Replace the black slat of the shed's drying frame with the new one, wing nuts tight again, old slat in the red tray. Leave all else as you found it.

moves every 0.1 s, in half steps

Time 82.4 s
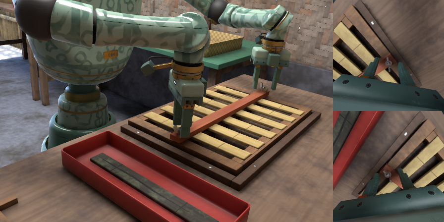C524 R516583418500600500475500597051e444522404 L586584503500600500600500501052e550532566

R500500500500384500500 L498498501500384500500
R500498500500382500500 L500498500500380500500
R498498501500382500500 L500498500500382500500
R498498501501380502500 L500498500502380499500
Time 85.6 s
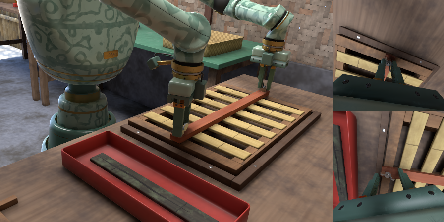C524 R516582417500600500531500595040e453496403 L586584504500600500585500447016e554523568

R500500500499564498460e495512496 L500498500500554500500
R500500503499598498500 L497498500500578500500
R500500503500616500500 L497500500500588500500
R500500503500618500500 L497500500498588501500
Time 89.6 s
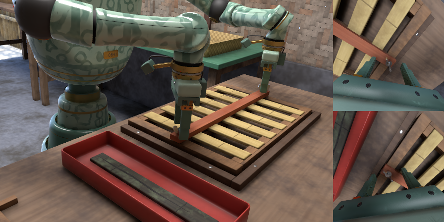C524 R516583417500600500488500599070e444522404 L586584503500600500531500595069e551530566

R498460501 L500460500
R497440502 L498438504
R494424505 L493424507
R490420510 L487420509
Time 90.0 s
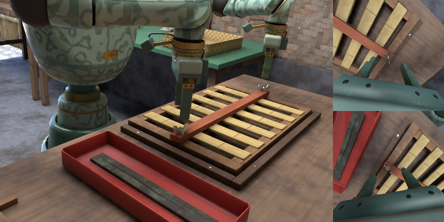C524 R515568418500600500488500599070e444515401 L585570504500600500531500595069e553524568

R485424513 L484424512
R487440512 L485440513
R489454508 L488454511
R492478506 L492476506
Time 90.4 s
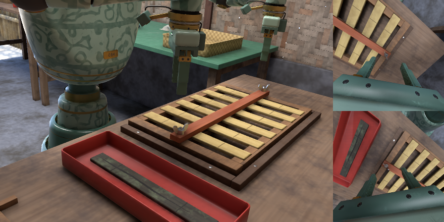C524 R512557421500600500488500599070e443509399 L583558507500600500531500595069e556517572

R497492502 L497490502500500500500
hold
hold
hold
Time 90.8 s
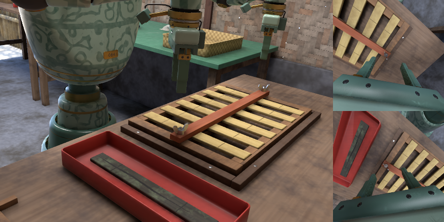C524 R512557421500600500488500599070e443508399 L582558507500600500531500595069e556516573

hold
hold
hold
hold
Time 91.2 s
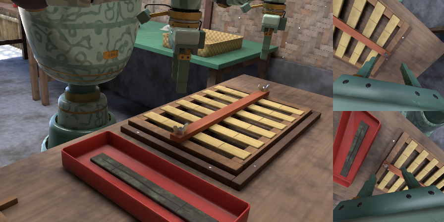C524 R512557421500600500488500599070e443508399 L582558507500600500531500595069e556516573

hold
hold
hold
hold
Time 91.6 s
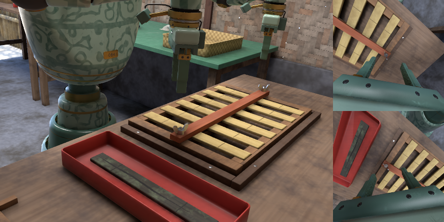C524 R512557421500600500488500599070e443508399 L582558507500600500531500595069e556516573

done
